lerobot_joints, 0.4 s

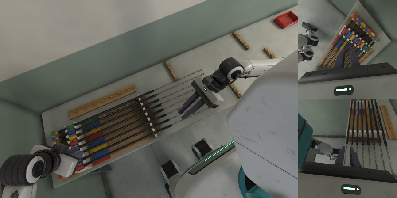R joints 52 55 -59 130 -85 62 -14, 323 -35 112, -6 71 -70, 97 -11 -19, 20. L joints 126 87 -112 117 94 -92 -21, 394 413 169, 20 -2 -98, 76 63 14, 20. Torso joints 269. Base. Camera 201 147 775, 37 -13 -92, -50 -86 -8
{"right_j1.pos": 52.2, "right_j2.pos": 54.8, "right_j3.pos": -58.7, "right_j4.pos": 130.2, "right_j5.pos": -85.1, "right_j6.pos": 61.7, "right_j7.pos": -14.4, "right_grip.pos": 16, "left_j1.pos": 126.4, "left_j2.pos": 87.2, "left_j3.pos": -111.9, "left_j4.pos": 117.1, "left_j5.pos": 93.6, "left_j6.pos": -91.7, "left_j7.pos": -21.2, "left_grip.pos": 16, "t1.pos": 268.8, "forward.pos": 0.0, "left.pos": 0.0, "turn_left.pos": 0.0}

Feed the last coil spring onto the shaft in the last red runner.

{"right_j1.pos": 48.0, "right_j2.pos": 76.2, "right_j3.pos": -51.6, "right_j4.pos": 130.1, "right_j5.pos": -66.6, "right_j6.pos": 60.4, "right_j7.pos": -37.5, "right_grip.pos": 78, "left_j1.pos": 126.3, "left_j2.pos": 87.2, "left_j3.pos": -111.9, "left_j4.pos": 117.0, "left_j5.pos": 93.6, "left_j6.pos": -91.6, "left_j7.pos": -21.3, "left_grip.pos": 73, "t1.pos": 268.3, "forward.pos": 0.0, "left.pos": 0.0, "turn_left.pos": 0.0}
